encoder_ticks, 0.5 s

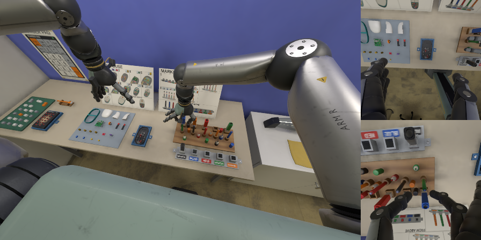R joints 103 -6 -116 80 -65 18 85, 512 80 148, -1 0 -100, -4 100 0, 34, tips 0 -27 145, 23 103 129, 0 25 146, -23 103 129. L joints 147 59 -138 116 -83 25 -134, 448 378 329, 0 0 -100, 0 -100 0, 126, tips 0 76 145, 23 -74 147, 0 -74 147, -23 -74 147. Torso joints 806. Base. Camera 127 18 703, 57 12 -81, 21 -98 0
3218,1977,724,2956,1312,2248,3012,34,0,-27,145,23,103,129,0,25,146,-23,103,129,3722,2724,482,3367,1102,2327,528,126,0,76,145,23,-74,147,0,-74,147,-23,-74,147,806,0,0,2048

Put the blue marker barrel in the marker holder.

3181,1897,661,2727,1320,2329,2888,34,0,-27,145,23,102,129,0,25,146,-23,102,129,3723,2724,483,3369,1102,2327,530,126,0,76,145,23,-74,147,0,-74,147,-23,-74,147,806,0,0,2048
